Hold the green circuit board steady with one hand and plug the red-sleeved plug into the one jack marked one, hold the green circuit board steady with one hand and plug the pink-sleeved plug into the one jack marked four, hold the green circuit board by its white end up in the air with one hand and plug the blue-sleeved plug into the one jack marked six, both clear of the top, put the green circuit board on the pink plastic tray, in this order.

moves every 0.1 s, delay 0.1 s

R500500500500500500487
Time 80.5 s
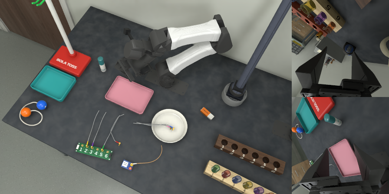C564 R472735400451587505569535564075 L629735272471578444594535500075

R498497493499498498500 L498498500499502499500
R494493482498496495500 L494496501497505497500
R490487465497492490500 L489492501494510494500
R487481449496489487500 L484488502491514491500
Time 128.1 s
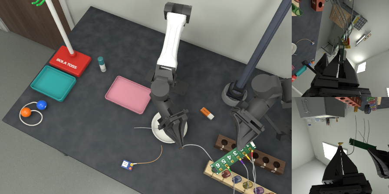C564 R529712303550512414584518551003 L570700296436538434500414450004

R514486504483485514500 L508503505491503489500
R515486504482485513500 L507503505491503489500
R517486504482485513500 L507503506491504489500
R518486504482485513500 L506503507491504489500
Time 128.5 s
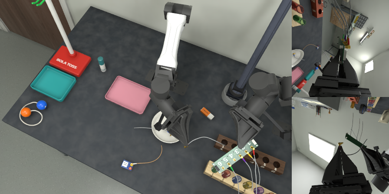C564 R533707304562505422570541558003 L572701298437540433488410458004

R519488505483485512500 L505503508491504489500
R519488506483486512500 L504503509491504490500
R520488507482486511500 L503504511491505490500
R521488507482485511500 L501506513491506489500
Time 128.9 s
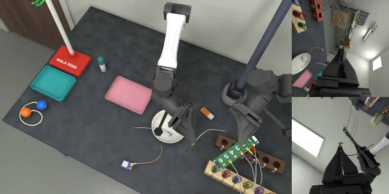C564 R539702306574500432553561558003 L573701301438540432476408468004

R522487508481485510500 L500506515491506489500
R523488509481485510500 L499506516491507490500
R523486510481486509500 L499506518491508491500
R524488510481486509500 L498508520492508491500
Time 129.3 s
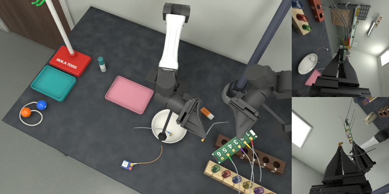C564 R547697309584497446536579550003 L573703306436540434465409478004

R528490510481486508500 L496507523492509492500
R532494509482487508500 L495506524492509493500
R529499506486491506500 L496505521493508494500
R523504502 L496504517495506496500
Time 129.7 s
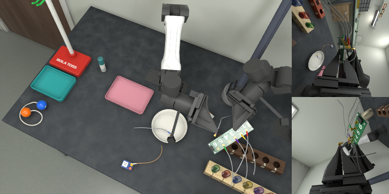C564 R556695312591495460521590537003 L571705314432541439456411490004

R514506499 L498503510
L499502505497501499500
L500501501
hold
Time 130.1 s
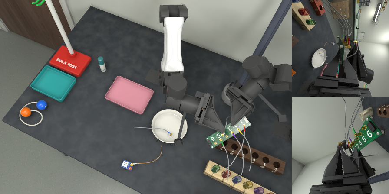C564 R560695312593495463518592534003 L571705318431541441454412493004

hold
hold
R505510501
R508516503
R510520505
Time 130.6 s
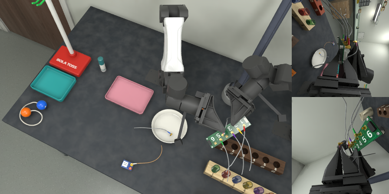C564 R560696312593495463518592533003 L571705318431541441453412494004

R510518505499500500500
R507513504
hold
hold
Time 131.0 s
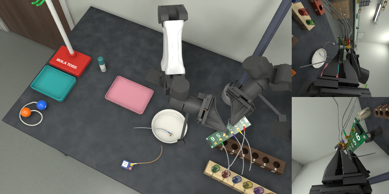C564 R564701314593495463518592533003 L571705318431541441453412494004

hold
hold
R502505500500500500500
R503507500501500500500
R503508500501500501500
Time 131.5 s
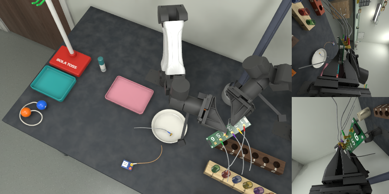C564 R564701314593495463518593533003 L571705318431541441453412494004

R502507499501501501500
R502507499502501501500
hold
R501505500
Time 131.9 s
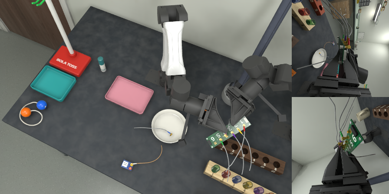C564 R564703314593496463518592534003 L571705318431541441453412494004

hold
hold
R504516506508497500500 L498488498498498504500
R506527512513495500500 L497477497499497509500
R506527512514495500500 L497476497499498509500
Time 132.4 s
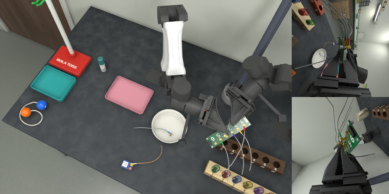C564 R565704314593497463517592536003 L571705317431540440454411494004

hold
hold
hold
L497475498
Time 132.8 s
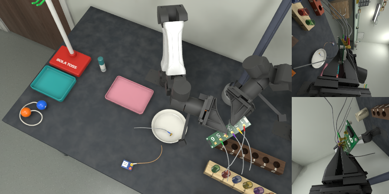C564 R565704314593497464517592536003 L571705317431541440454412493004

hold
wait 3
R502512506506498500500 L498486499500499505500
R499500501499500499500 L499496500500500501500
R499498501498501500500 L499498501
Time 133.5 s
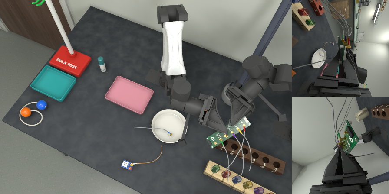C564 R565704314593497464517592536003 L571705317431541440454412493004

L499497500500500501500
R499502502
hold
hold
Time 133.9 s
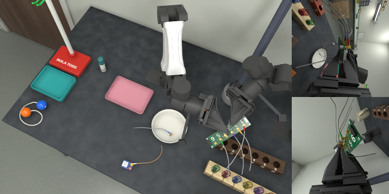C564 R564703314593496463518592534003 L571705317431541440453412494004

hold
hold
hold
hold
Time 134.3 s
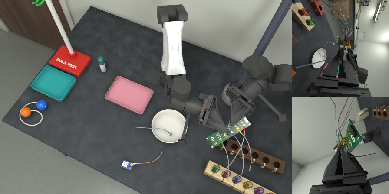C564 R564703314593496463518592534003 L571705317431541440453412494004

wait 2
R500501501499500500500
R499500500498500500500
R499500500497500501500
R499501500497500501500
hold
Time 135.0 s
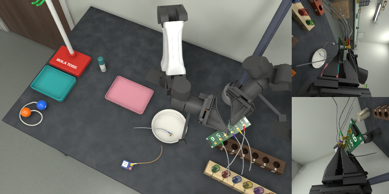C564 R564702314593495463517593532003 L571705317431541440453412494004

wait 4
R500504500501500500500
hold
R499505500502500500500
R499505500
hold
hold
R499506500503500500500
R500508501
R500509501504500500500
R499510500505500500500
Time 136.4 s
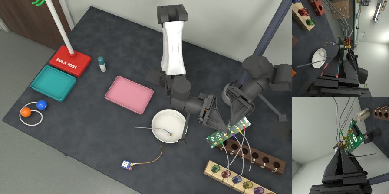C564 R564702314593495463517593531003 L571705317431541440453412494004

hold
hold
hold
hold
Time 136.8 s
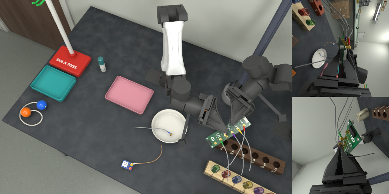C564 R564703314593496463517593533003 L571705317431541440453412494004

R504518506509497500500 L498486498500499505500
R508528511514494500500 L497477496499498509500
R507527511514495500500 L497476496499497509500
R506527510
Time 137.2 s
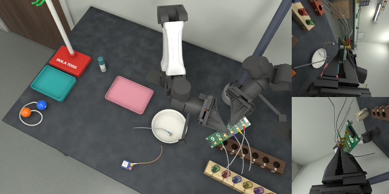C564 R565704315593497464517592534003 L571705317431541440454412493004

R506527510
hold
hold
hold
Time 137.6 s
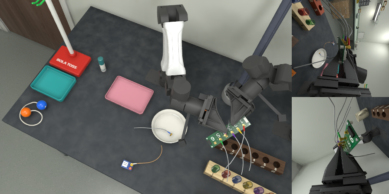C564 R565704315593497464517592534003 L570705317431541440454412493004

hold
R508535514518493500500 L497468495498496512500
R510543517523492500500 L497462494498496515500
R513551522527490500500 L497455493497495517500
R514557526531489499500 L498449492497494519500
R514558526532489499500 L498448492497493520500
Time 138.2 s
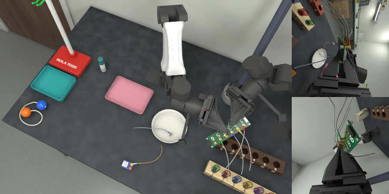C564 R565704315593497464516592535003 L570705317431541440453412494004

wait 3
R511546520526491500500 L498456493498495517500
R508535513519493501500 L497464495498496514500
R505525509514495501500 L497472496499497511500
R502515504509497501500 L498480497499498508500
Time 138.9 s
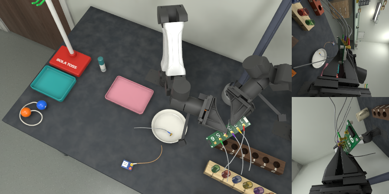C564 R565704315593496464517592534003 L570705317431541440453412494004

R500505500504499500500 L499488499500499505500
R498496497500501500500 L500496500500499502500
R498494498499501500500 L500497500
L500497499500499501500
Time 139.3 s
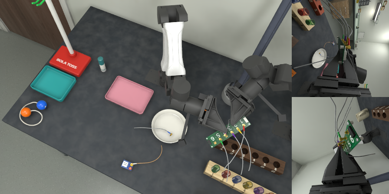C564 R564704314593496463517593532003 L570705318431541441453412494004

R500495499499500500500
hold
L500497500
hold
R500495499
R501494499
R502493499498499500500
R503493499
hold
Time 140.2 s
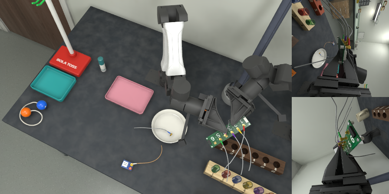C564 R565703314593495463517593532003 L570705317431541441453412494004

hold
R501497499
hold
hold
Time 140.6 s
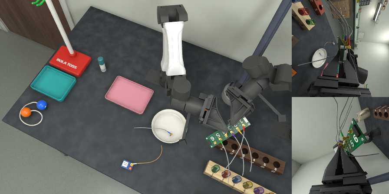C564 R565702314593495464517594531003 L570705318431541441453412494004

hold
hold
hold
hold
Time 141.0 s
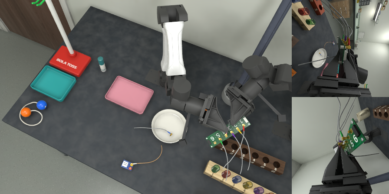C564 R565702314593495464517594531003 L570705318431541441453412494004

hold
hold
hold
hold
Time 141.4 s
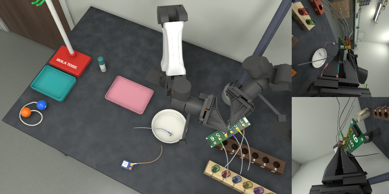C564 R565702314593495464517594531003 L570705318431541441453412494004

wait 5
R501499499500500500500
R501501499502500500500
R500503499503500500500
R500504498503500500500
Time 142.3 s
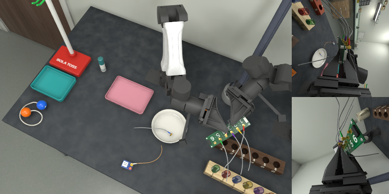C564 R565703314593495464517593532003 L570705318431541441453412494004

hold
R501502499502500500500
hold
hold
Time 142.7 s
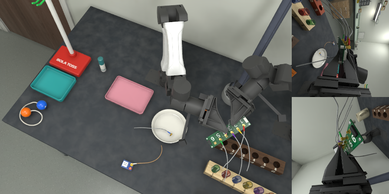C564 R565703314593496463517593532003 L571705317431541441453412494004

hold
hold
hold
hold
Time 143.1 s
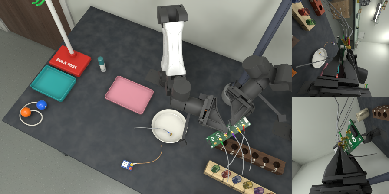C564 R565703314593496463517593532003 L571705317431541441453412494004

hold
hold
hold
hold
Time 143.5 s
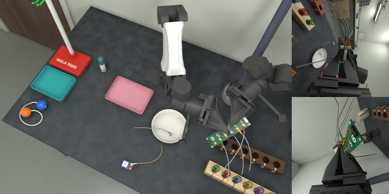C564 R565703314593496463517593532003 L571705317431541441453412494004

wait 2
R501504500503500500500 L499494499500499502500
R504516505508497500500 L498485498499498506500
R507527510513494500500 L498477497499498509500
R507528511514494500500 L498475496
R507528510 L498475497498498509500
hold
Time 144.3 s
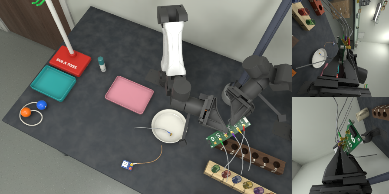C564 R565704315593496464517593533003 L570705317431541441453412493004

hold
L498475497499497510500
R507530511515494500500 L498473497
R510540516521492500500 L498465495499496514500
R513551522528490500500 L498455494498494518500
R516562528534488500500 L499446493498493522500
R518572535541485500500 L500436490497491526500
R521581543547483500500 L501427489497489530500
R523590551554481499500 L503418487497488534500
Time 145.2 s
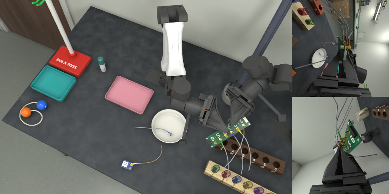C564 R565705315594497465516592535003 L570705317431541441454411493004

R525598560560478499500 L505410484497486537500
R526605569566476499500 L508402483496484541500
R528613578573474499500 L510394481496482544500
R529617585577472498500 L513388479496480546500
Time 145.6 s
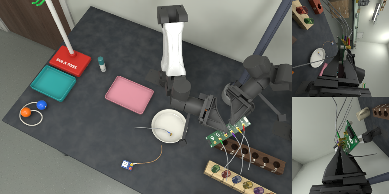C564 R566707315594498465516591537003 L570704317430540440456410492004

R529619587579472498500 L514387479496480546500
R529618585578472498500 L513390480496481545500
R528611577572474498500 L510399482497483541500
R526603567564476499500 L507409484497485538500
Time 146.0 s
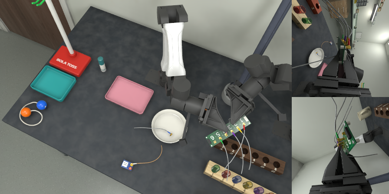C564 R566706315594497465517591537003 L570703317430538439458410492004

R524593556556478500500 L505419485498487534500
R522583546549480501500 L503429486499488530500
R519572538542483501500 L502440488499490526500
R516563530536486501500 L501451490500492521500
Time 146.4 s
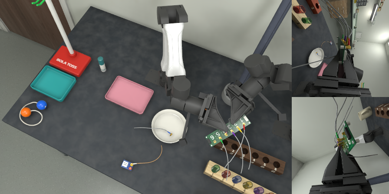C564 R565705315593495464518592534003 L570703317430538440458410492004

R513550522529488501500 L500461492500493516500
R510540514522491502500 L500471494500495512500
R506526508514494502500 L499481496500496508500
R502512502507498501500 L499490497501497504500
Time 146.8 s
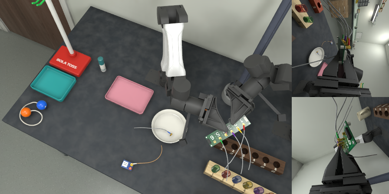C564 R566704315593495464518593533003 L570704318429539441458410491004

R498497497500501501500 L501500498501498500500
R495483494493503500500 L503508499501499496500
R496480494492503500500 L503509499501499495500
R497482495 L502507499
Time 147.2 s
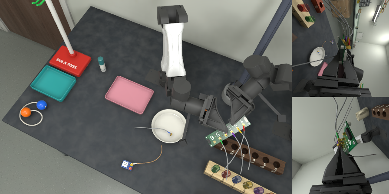C564 R565704315593495464518593532003 L570705318430541441457410489004

R499489497496501501500 L501503499500499498500
R500495499499500501500 L500498498500499500500
R500497499500500500500 L500497498
hold
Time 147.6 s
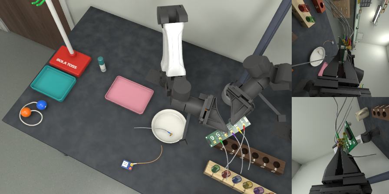C564 R565704315593495464517593532003 L570705318430541441457410489004

hold
R500498500499500500510
R501500501499500500507
R500501501
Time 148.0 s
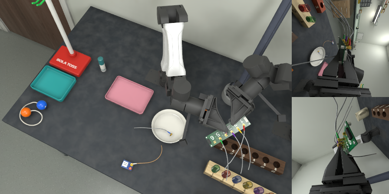C564 R565704315593495464517593532012 L571705318430541441457411489004

hold
L499497498
hold
hold
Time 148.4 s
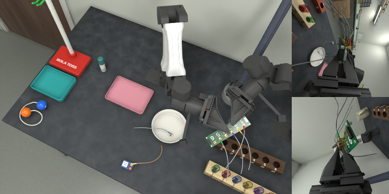C564 R565704315593495464517593531010 L571705317431541441457411488004

hold
R495502503
R488501504501501500500
R474497504503503499500
R462493502506507497500
R462495497511510494500
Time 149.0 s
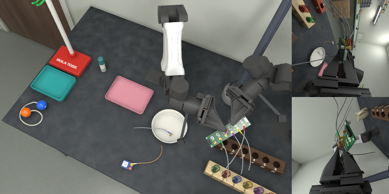C564 R562704315593495463518593532010 L571705317431541441457411488004

R469500493515512492500 L500496498
R476504489518513490500 L500496498499499500500
R479505487518514489500 L500496498
R481505486518514489500 L500495498
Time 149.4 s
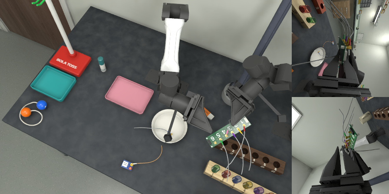C564 R551703313587494451530586542010 L571705317431542441456411489004

R482504486517514488500 L501495497
R483503486517514488500 L501495496
R483501486516514487500 L502494496
R483501487516514487500 L502494496
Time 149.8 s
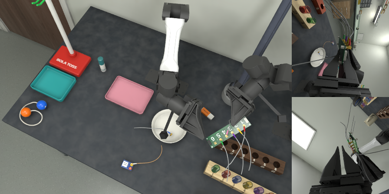C564 R545706309577495436548570553010 L571705317431542441456411489004

R483502489516514486500 L503494496
R484504490516514486500 L503494496
R484505491515513486500 L503494496
R485504491515513486500 L502496496
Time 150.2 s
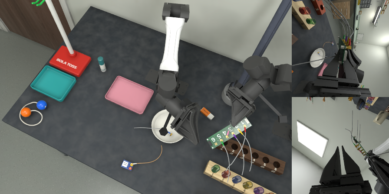C564 R540708305566498424566550556010 L571705316431541440456411488004

R486504491515513485500 L502497496
R486506492515514485500 L502497496500499501500
R486508493515514485500
R487510493515514485500
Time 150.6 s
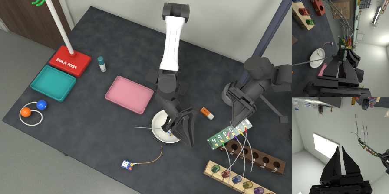C564 R536710303554502416581528552010 L571704315431541440456411488004

R488509494515514484500 L502496498500500502500
R488509494515514484500 L503496497
R490510495515513484500
R491511496515513484500 L503497497500500502500
